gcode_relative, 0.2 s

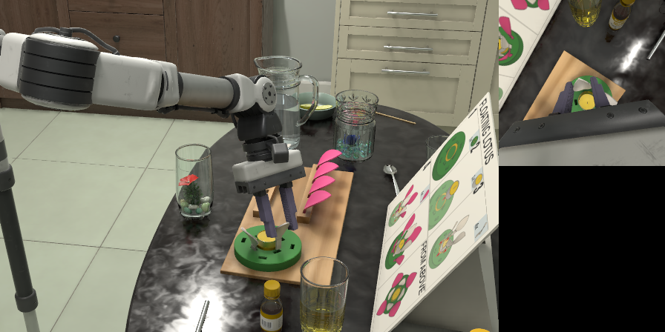R 772 160 85, 36 -21 -91, -51 -86 0, 32. Camera 1177 -743 742, -40 78 -48, 89 46 0

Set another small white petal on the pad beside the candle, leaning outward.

G91 G1 X-1.8 Y1.7 Z-3.9 A-0.6 B-0.4 C0.2 S30.4
